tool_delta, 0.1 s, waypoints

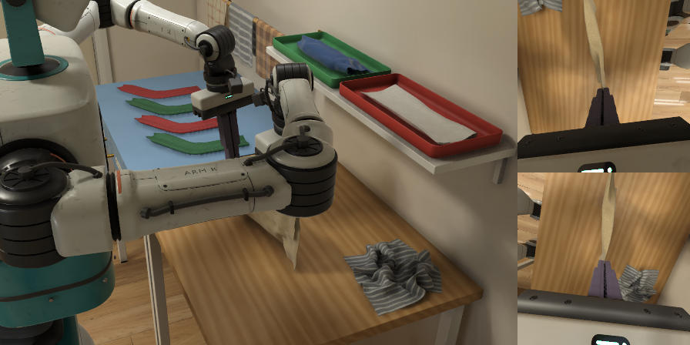R 67 612 951, 4 99 11, 85 -9 51, 2. L -55 613 1131, 11 99 -1, -84 9 -54, 2. Base. Camera 1554, 0 50 87, 100 0 0

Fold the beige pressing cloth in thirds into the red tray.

R491494469501500500502 L513500471500500500498 B500500500
